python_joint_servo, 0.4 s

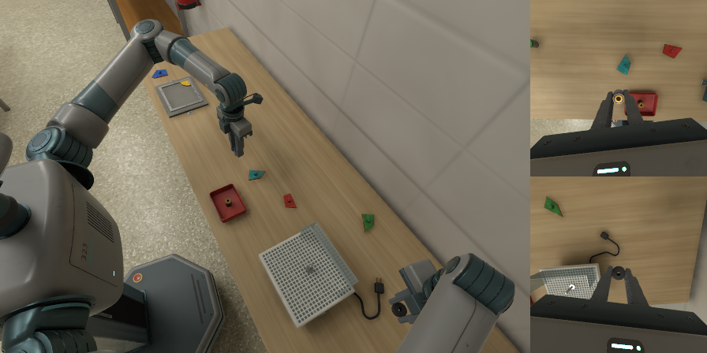R joints 106 39 -101 65 102 -94 -150, 734 -374 227, 0 0 -100, -9 -100 0, 29. L joints 106 49 -100 116 -80 88 -97, 534 251 171, 0 0 -100, 30 -95 -1, 24. Torso joints 669. Base. Camera 407 -345 902, 20 52 -83, 94 -35 1
right.servo_j([1.854, 0.683, -1.770, 1.129, 1.774, -1.642, -2.623])
right.gripper.move(0.029)
left.servo_j([1.848, 0.863, -1.746, 2.033, -1.396, 1.529, -1.689])
left.gripper.move(0.024)
torso.move(0.669)
base.move(0.000, 0.000, 0.000)

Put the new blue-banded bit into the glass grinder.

right.servo_j([1.854, 0.684, -1.770, 1.131, 1.774, -1.642, -2.623])
right.gripper.move(0.000)
left.servo_j([1.854, 0.593, -1.711, 1.922, -1.347, 1.509, -1.533])
left.gripper.move(0.000)
